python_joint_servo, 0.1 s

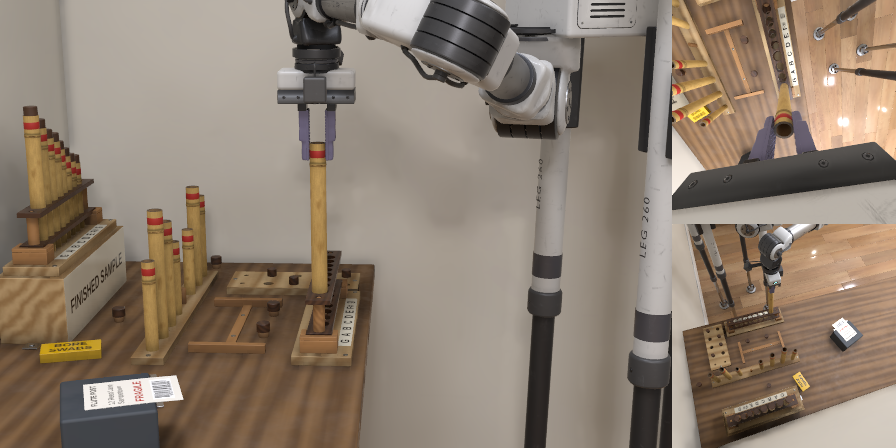R joints -55 106 68 134 63 93 26, 536 -92 1062, 0 -1 -100, -94 33 0, 23. Torso joints 655. Base. Camera 898 1299 1308, -26 -93 -24, -96 27 -1
arm.servo_j([-0.962, 1.852, 1.192, 2.345, 1.102, 1.625, 0.456])
arm.gripper.move(0.023)
torso.move(0.655)
base.move(0.000, 0.000, 0.000)

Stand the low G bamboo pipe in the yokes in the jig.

arm.servo_j([-0.962, 1.847, 1.200, 2.351, 1.112, 1.619, 0.454])
arm.gripper.move(0.020)
